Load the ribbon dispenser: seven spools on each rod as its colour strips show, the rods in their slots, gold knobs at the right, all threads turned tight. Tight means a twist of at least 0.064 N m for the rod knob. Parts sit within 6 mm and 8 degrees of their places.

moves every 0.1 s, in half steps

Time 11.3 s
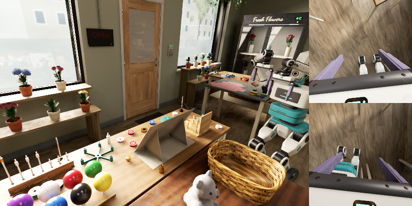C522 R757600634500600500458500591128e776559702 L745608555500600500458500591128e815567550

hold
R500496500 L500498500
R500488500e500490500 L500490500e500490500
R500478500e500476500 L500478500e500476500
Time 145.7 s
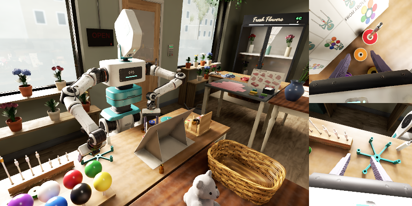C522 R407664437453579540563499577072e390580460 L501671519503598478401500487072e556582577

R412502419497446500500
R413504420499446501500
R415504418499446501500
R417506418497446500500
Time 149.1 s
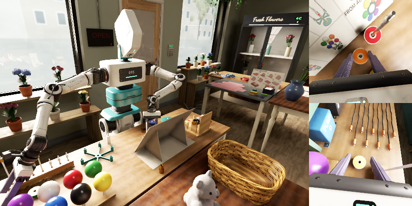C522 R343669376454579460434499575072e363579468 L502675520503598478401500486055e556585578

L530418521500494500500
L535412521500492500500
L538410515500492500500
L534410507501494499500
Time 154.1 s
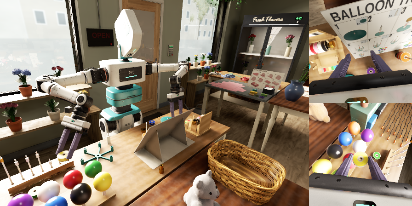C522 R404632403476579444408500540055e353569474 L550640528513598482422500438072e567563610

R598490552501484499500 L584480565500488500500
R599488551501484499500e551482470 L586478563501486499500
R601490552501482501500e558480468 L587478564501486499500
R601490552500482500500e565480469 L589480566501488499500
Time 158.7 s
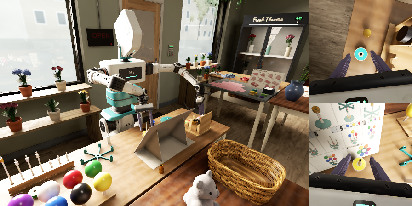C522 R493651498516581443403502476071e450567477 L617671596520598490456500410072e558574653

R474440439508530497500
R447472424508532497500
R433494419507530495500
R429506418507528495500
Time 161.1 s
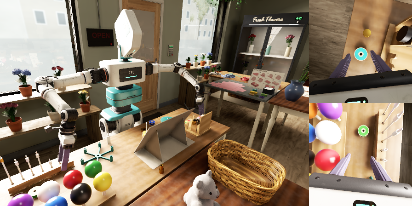C522 R386659413480596480442505581072e348572478 L617671596520598490456500410072e558574653

R421532438505526497500
R423532436505526497500
R424534438505526497500
R427534440505524497500
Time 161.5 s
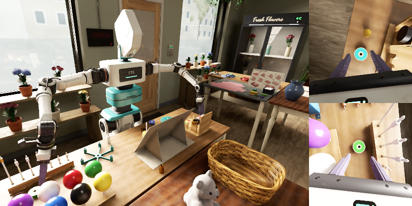C522 R369666400480597490460501591072e355572472 L617671596520598490456500410072e558574653

R443530452504518498500
R464524468501512499500
R484514485
hold
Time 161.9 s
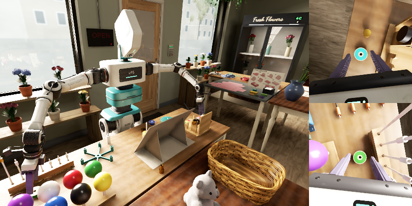C522 R362671394480598493467500594072e363575467 L617671596520598491456500410072e558574653

R501500499
hold
R500504500
R501522501499502501500
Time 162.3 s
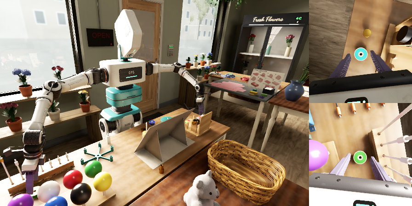C522 R362671394480598492467500594072e363575467 L617671596520598490456500410072e558574653

R501542501
R503548500501502501500
R500542500501502501475
R500526500500500500500
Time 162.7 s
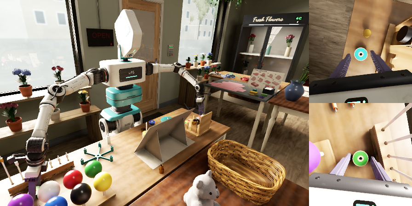C522 R363681395479598494468499595072e368580465 L617671596520598491456500410072e558574653

R500512500
hold
R500502500
hold
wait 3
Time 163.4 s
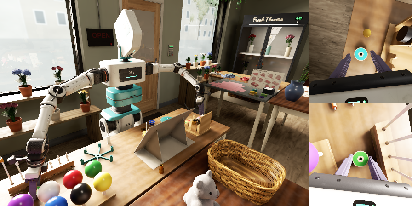C522 R363682394479598493468500595055e369581465 L617671596520598490456500410072e558574653

R507476507500496500500
R521450516500490500500
R546440533500478500500
R569446548500468500500
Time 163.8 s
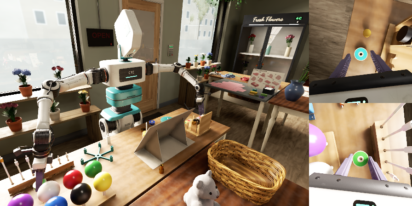C522 R370672400480597490456500590055e361575469 L617671596520598490456500410072e558574653

R580448555500462500500
R581450556503462500500
R580450558503462500500
R583450558503462500500
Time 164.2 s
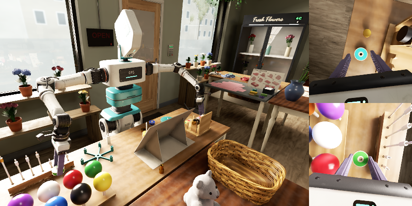C522 R387660412484597484432501574055e351572475 L617671596520598490456500410072e558574653

R583452558503462500500
R583452558503462500500
R583452558503462500500
R583450558503462500500e511486494
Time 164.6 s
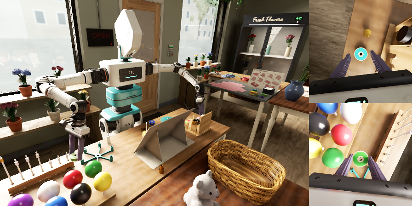C522 R406649424489597481414500551055e350571476 L617671596520598491456500410072e558574653

R583450558503460500500e518484489
R583452558500460500500e520484486
R581452559500462500500e530478481 L500500500
R583450558503462500500e537474477
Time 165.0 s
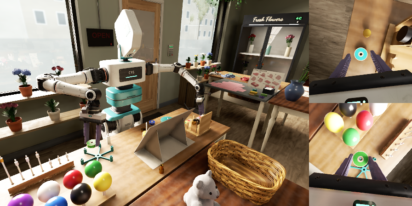C522 R424638437495597478403500524055e354567473 L617671596520598490456500410072e558574653

R583450558503462500500
R584454559503462500500
R584464562501462499500
R586478566500460500500
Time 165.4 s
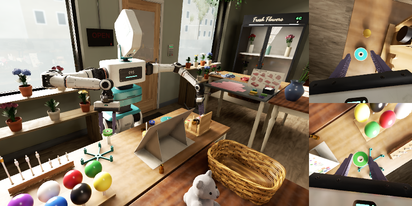C522 R442629450501597478400500494055e365561467 L618671596520598491456500410072e558574653

R585496570500460500500e567472476
R585510573501462499500
R584514575501464499500
R582516576501462499500
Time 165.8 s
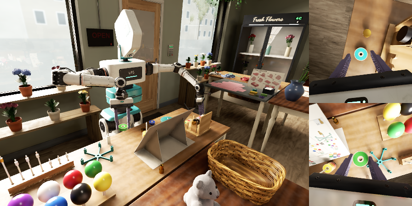C522 R461631466507597479406499466055e382556462 L617671596520598491456500410072e558574653

R580516579501462499500
R577514582501462499500e590488495
R576514583501462499500e591488500
R571516585501462499500e590496505
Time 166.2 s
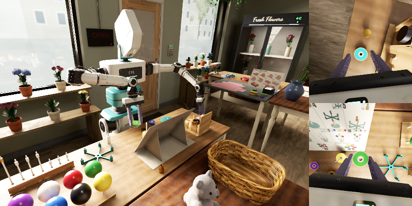C522 R478635484512598482420499440055e402554461 L617671596520598491456500410072e558574653

R570516587501462499500e588500509
R566514583501462499500
R552510568501470499500
R538506550501478499500
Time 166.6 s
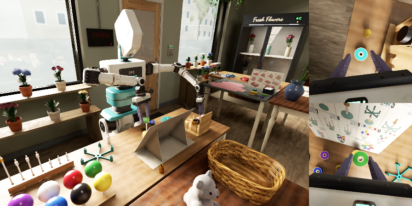C522 R491637501517598486437500422055e421555464 L618671596520598491456500410072e558574653

R520504526
hold
hold
hold
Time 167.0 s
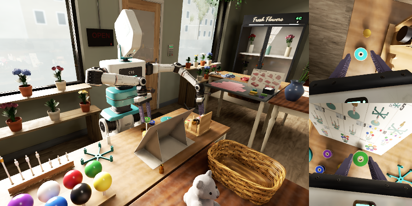C522 R492638503518598487439500421055e424555464 L617671596520598491456500410072e558574653

R500514500 L500522500
R499528499 L501546499
R500540497 L501550499
R500550500 L500542500500500500475
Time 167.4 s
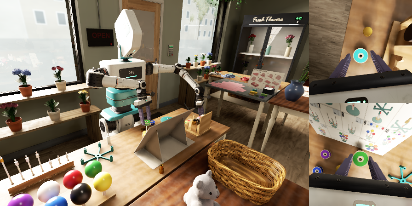C522 R492645502517598487439500421055e425558464 L618679596520598491456500410072e559576650

R500566500 L500526500
R500578500 L500512500
R500568500 L500504500
R500546500500500500513
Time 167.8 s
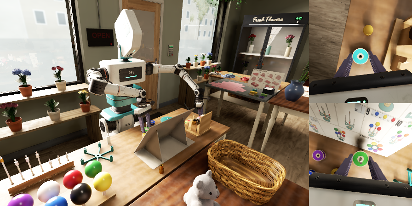C522 R492659502517598487439500421055e428567464 L618682596520598491456500410055e560577648

R499522501
R499508501
hold
hold
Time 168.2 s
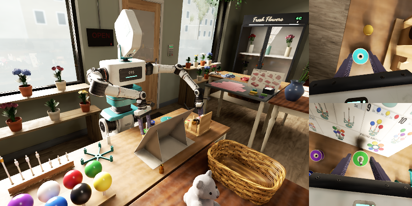C522 R492661502517598487439500421068e428569464 L618682596520598491456500410055e560577648

hold
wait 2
R500472500 L496474496
R500442500500502500500e494460500 L487444488499504501500
R499416499500506500500 L467426476499508501500
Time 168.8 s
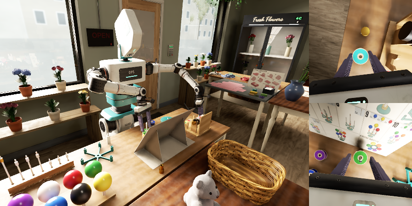C522 R492653502517598487438500421068e427565464 L616674594519598489454499411055e559575651

R497404495501508501500 L453422463500512500500
R483404483503510503500 L445420456500512500500
R470414465503512503500 L444418455500514500500
R451444443501512501500 L442418454501514501500
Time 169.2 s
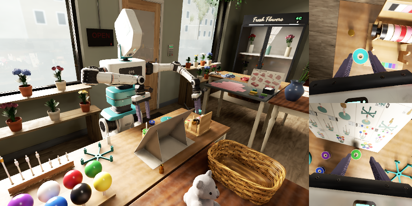C522 R487633497515598487432501427068e419554463 L604656585519597488446500416055e556572657

R439474427500510503500 L442420454500514503500
R432494418500510503500 L442420454500514503500
R430500419503510503500 L442422454501514501500
R430500419503510503500e401510503 L438430450501514501500
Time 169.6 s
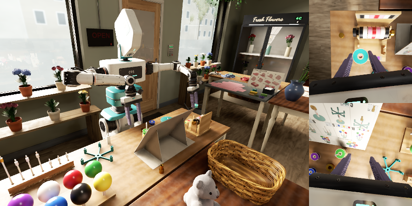C522 R472631480513598488427501432068e397555460 L591639575517598486437500422055e556570656

R430500416500510503500 L432444444499514501500e513486474
R432500418500510503500 L423468439499514501500e516480466
R430500419500510503500 L417488434501516501500e523478453
R430502419500510503500 L414500431501516501500
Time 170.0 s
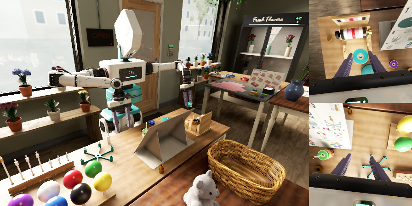C522 R457631462511599488422501437068e377559463 L574632561516598485429500430055e560566648

R436500422500510503500 L414500431499514501500
R448500438500508503500 L413502433499514501500
R462500455 L414502434499514501500
R480502477499502501500 L415500433499514501500
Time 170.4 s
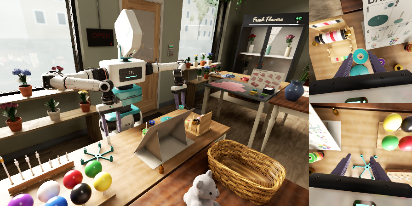C522 R446631449510599488419501441068e366562467 L555633546514598483422500437055e565564632

L413500433499514501500e510480410
R500500500 L411500437499514501500e503480404
L411500437499514501500e499486405
L410500436499516501500e492488401
